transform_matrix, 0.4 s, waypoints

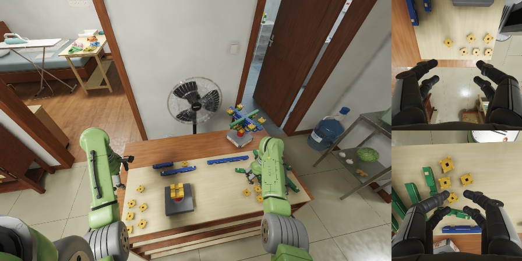R 537 -265 934, -1 0 -100, -25 97 1, 25, tips 18 -21 147, 18 20 147, -18 20 147, -18 -20 147. L 430 364 1042, 0 0 -100, -97 -24 0, 73, tips 18 45 147, 18 -44 147, -18 -45 147, -18 45 147. Base. Head 5 45. Camera 115 7 1677, 71 6 -70, 8 -100 0
right matrix: -0.968 -0.249 -0.008 0.537 -0.249 0.968 0.004 -0.265 0.007 0.005 -1.000 0.934; gripper: 0.025; thumb: 0.018 -0.021 0.147; index: 0.018 0.020 0.147; middle: -0.018 0.020 0.147; ring: -0.018 -0.020 0.147
left matrix: 0.239 -0.971 -0.002 0.430 -0.971 -0.239 0.003 0.364 -0.003 0.001 -1.000 1.042; gripper: 0.073; thumb: 0.018 0.045 0.147; index: 0.018 -0.044 0.147; middle: -0.018 -0.045 0.147; ring: -0.018 0.045 0.147
base: 0.000 0.000 0.000
head: 0.079 0.779

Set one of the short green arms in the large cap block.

right matrix: -0.949 -0.315 -0.008 0.586 -0.316 0.949 0.006 -0.328 0.006 0.008 -1.000 0.887; index: 0.018 0.021 0.147; middle: -0.018 0.021 0.147; ring: -0.018 -0.021 0.147
left matrix: 0.239 -0.971 -0.003 0.430 -0.971 -0.239 0.003 0.364 -0.003 0.002 -1.000 1.042; index: 0.018 -0.045 0.147
